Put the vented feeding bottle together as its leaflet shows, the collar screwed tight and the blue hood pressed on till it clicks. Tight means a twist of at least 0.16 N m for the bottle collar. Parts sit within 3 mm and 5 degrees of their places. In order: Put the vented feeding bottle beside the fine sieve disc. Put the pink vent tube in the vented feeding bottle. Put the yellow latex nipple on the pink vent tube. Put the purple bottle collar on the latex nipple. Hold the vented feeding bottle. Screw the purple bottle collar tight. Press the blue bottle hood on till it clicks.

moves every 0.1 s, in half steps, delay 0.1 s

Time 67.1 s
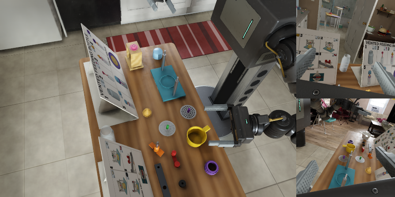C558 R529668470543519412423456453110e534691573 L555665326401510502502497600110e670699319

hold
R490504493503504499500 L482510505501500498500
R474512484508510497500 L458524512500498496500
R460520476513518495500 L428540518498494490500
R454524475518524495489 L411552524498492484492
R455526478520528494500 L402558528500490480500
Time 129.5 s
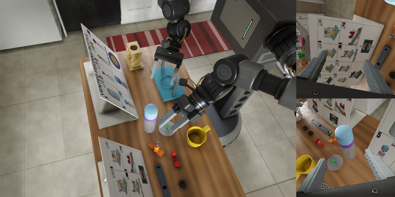C558 R523689387472564429407500537074e509643488 L524679330433564463565575513070e609611314

hold
hold
R502500501
hold
hold
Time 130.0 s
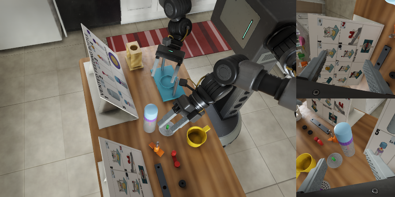C558 R524689389471564429407500537074e509642489 L524679329433564463565575513070e609611314

hold
hold
hold
hold
hold
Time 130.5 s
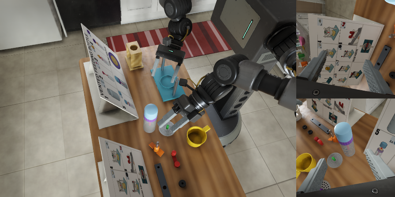C558 R524689389471564429407500537074e509642489 L524679329433564463565575513070e609611314

hold
hold
hold
hold
hold
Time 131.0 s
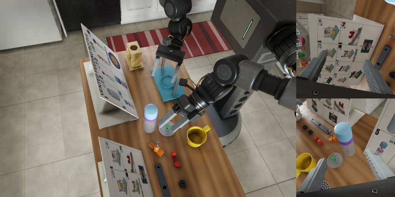C558 R524689389471564429407500537074e509642489 L524679330433564463565575513070e609611314

done
